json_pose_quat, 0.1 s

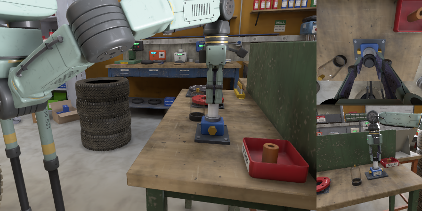R 681 310 1007, 0 0 -100, 24 -97 0, 34. Camera 826 -339 1157, -44 86 -27, 89 45 -2
{"arm": {"position": [0.681, 0.310, 1.007], "rotation": [0.001, -0.993, -0.120, 0.000], "gripper": 0.034}}

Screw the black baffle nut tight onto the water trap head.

{"arm": {"position": [0.680, 0.309, 1.006], "rotation": [0.000, -0.993, 0.118, 0.000], "gripper": 0.029}}
